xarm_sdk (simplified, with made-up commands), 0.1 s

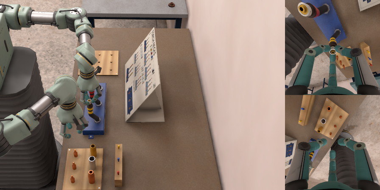R 422 -338 259, 0 0 -100, -100 0 0, 34, tips 0 -26 147, 22 13 146, -22 13 146. L 465 -107 182, -1 -3 -100, 100 0 -1, 14, tips 0 15 146, 13 -7 146, -13 -7 146. Base. Camera 627 -1221 1375, 5 69 -72, 100 -3 3
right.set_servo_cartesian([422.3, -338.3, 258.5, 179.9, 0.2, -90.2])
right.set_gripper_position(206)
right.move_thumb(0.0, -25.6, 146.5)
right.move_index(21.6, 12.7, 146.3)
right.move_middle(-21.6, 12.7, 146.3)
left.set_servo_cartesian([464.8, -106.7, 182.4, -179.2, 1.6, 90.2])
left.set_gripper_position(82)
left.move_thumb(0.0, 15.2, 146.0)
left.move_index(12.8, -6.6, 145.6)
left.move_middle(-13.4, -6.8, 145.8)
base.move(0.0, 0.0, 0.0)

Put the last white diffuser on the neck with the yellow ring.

right.set_servo_cartesian([422.5, -337.8, 258.6, 179.8, 0.1, -90.2])
right.move_thumb(0.0, -25.1, 146.3)
right.move_index(21.8, 12.4, 146.0)
right.move_middle(-21.8, 13.2, 146.0)
left.set_servo_cartesian([465.1, -106.6, 177.1, -179.7, 0.4, 90.3])
left.set_gripper_position(2)
left.move_thumb(0.0, 6.6, 142.1)
left.move_index(2.7, -0.2, 140.3)
left.move_middle(-2.9, -0.5, 139.9)
base.move(0.1, -0.1, 0.0)
